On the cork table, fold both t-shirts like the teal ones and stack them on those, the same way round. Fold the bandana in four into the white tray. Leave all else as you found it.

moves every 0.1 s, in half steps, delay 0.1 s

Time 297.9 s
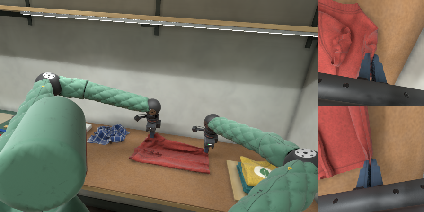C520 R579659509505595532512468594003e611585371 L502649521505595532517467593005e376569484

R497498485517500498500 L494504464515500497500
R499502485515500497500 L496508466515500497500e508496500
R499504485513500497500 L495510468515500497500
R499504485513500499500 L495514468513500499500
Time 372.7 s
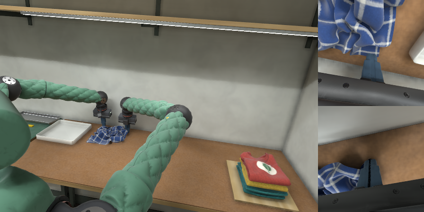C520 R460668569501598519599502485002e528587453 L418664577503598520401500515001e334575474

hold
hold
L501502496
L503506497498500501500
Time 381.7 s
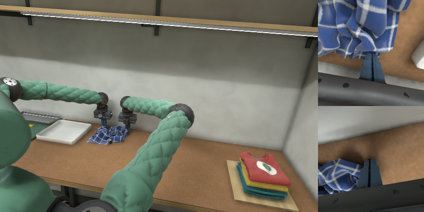C520 R460665568501598521599502485002e529585452 L419665576504598519401501515001e334576475

R502474490504500499500 L496474491507500497500
R503468488504500499500 L495468488
R506460483504500501500 L492458484504500499500
R509456480 L490456479504500499500e493488494
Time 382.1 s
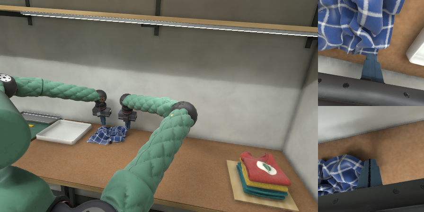C520 R461659566502597525599502485002e532582450 L419659574505597522401502515000e330572473

R511454480502500500500 L490456479502500499500e495490495
R508454481502500500500e504488493 L490454479503500497500e491490494
R508458481502500500500e506488493 L489456479e489492493
R508454481502500500500 L488456481504500499500
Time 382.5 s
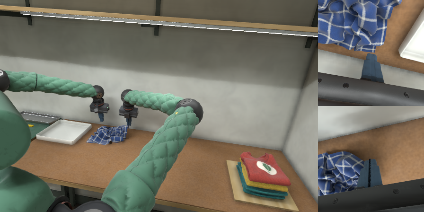C520 R463651562501596526599503485002e536577446 L417651570507597525401503515000e325565469

R508458481502500500500 L492460482
R507474487 L495474488502500499500
L497488493
R499498498
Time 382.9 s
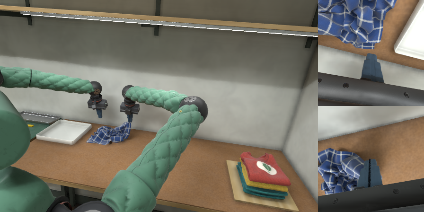C520 R465644559501596528599504485002e540573443 L415644567508596527401503515000e321560466

hold
hold
hold
R499496498
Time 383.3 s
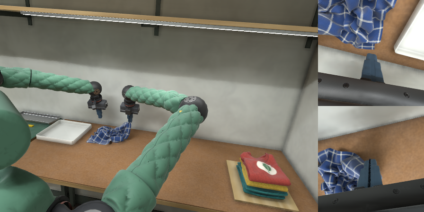C520 R465644559501596527599503485002e540573443 L415644567508596527401503515000e321560466

L500498500500500500540
L502512509498500501500
L503530521494500501500
L506542528493500503500e546556533
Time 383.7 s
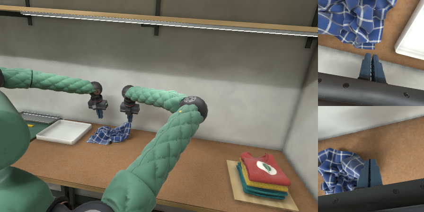C520 R465644559501596527599503485002e540573443 L416646568507596526401503516014e322561467

L505544532493500503500e552556533
L508542529493500503500e552560531
L506542528493500503500e552566531
L504536519496500501500e544556525
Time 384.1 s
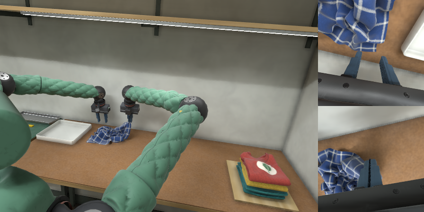C520 R465644559501596527599503485002e540573443 L417656575505598520401502515040e329570472

L500530508498500501500
L498524500498500500500
L499524498498500500500
L497518497496500501500
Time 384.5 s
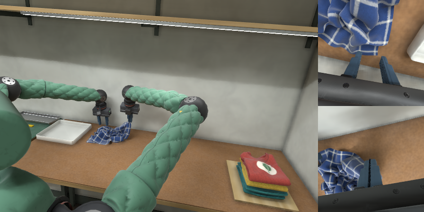C520 R465644559501596527599504485002e540573443 L418663577505598517401502515040e333575474

L499510494494500501500
L500506492492500500500
L498506489491500502500
L498504491493500503500
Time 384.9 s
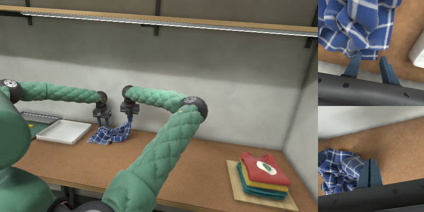C520 R465644559501596527599503485002e540573443 L418666576504599512401502515040e334579475

hold
hold
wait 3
L496496499
hold
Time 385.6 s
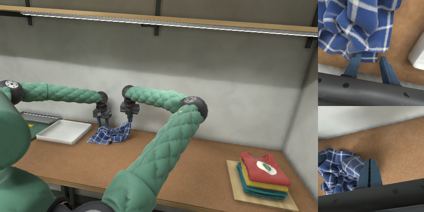C520 R465644559501596527599503485002e540573443 L417667576503599510401502515040e335580476

hold
hold
L499500498
L499504498498500500500
L499508498
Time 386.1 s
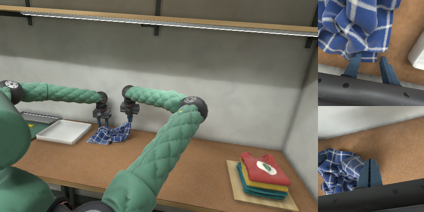C520 R465644559501596527599503485002e540573443 L417667576503599510401502515040e335580476

L499508498498500500500
hold
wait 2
L499500498
L499502498
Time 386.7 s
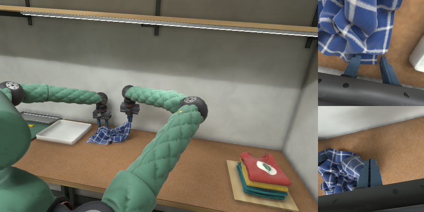C520 R465644559501596527599504485002e540573443 L417669576504600509401502515040e335581476

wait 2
L505502497500500500487
L509502496e529520509
L509502496
hold
